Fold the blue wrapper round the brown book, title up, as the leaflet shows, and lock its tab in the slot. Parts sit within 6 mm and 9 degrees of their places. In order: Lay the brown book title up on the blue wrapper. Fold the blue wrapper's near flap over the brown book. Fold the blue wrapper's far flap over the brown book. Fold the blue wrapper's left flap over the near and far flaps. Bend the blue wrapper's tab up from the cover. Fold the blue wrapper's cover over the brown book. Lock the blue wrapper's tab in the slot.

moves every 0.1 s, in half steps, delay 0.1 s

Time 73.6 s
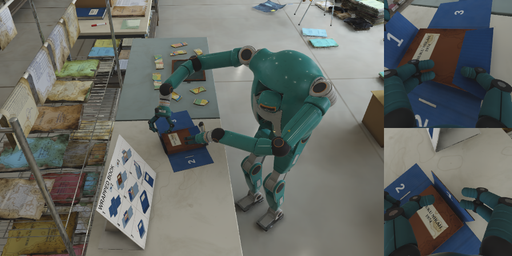C540 R458795593490576436405512529044t500468629i512531631m488526628e501747696 L496808593444562555581526553045t500531630i512469630m488469631e595760528

R561514534491478498500m500504505
R558516531491478498500i500504504m500506507
R550522529493480499500t500497503i500504504m500507507
R538526526493484499500t500497504i500503504m500507507
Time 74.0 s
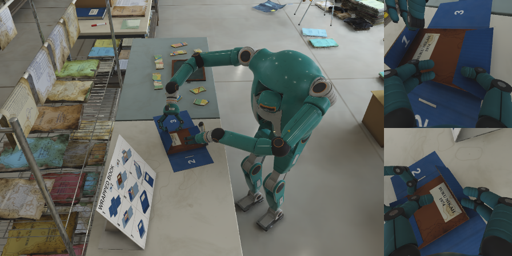C540 R470798600500572430402514514053t500465633i512536635m488534636e506749706 L496808593444562555581526552045t500531630i512469630m488469631e595760528

R527526521496486499500t500495507i500504506m500508508
R521522519497488500500t500497504i500502503
R515520516496486504500t500494508i500504507m500508509
R514518515495484506500t500498503i500502504m500505505
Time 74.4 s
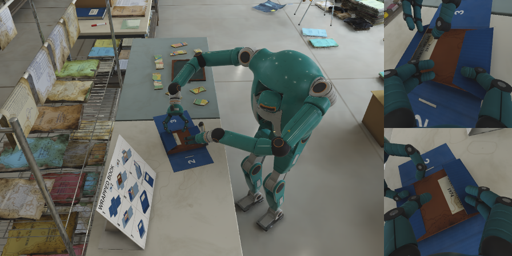C540 R475802604506569428401512503065t500459640i512540641m488543645e509751710 L496808593444562555581526553045t500531630i512469630m488469631e595760528

R511516512496482507500t500494505i500506506m500508505 Lt500502501
R509514511496482510500t500498502i500503503m500505502
R508514510496482513500t500493502i500506502m500508501
R506516508497480516500t500492501i500507501m500510500
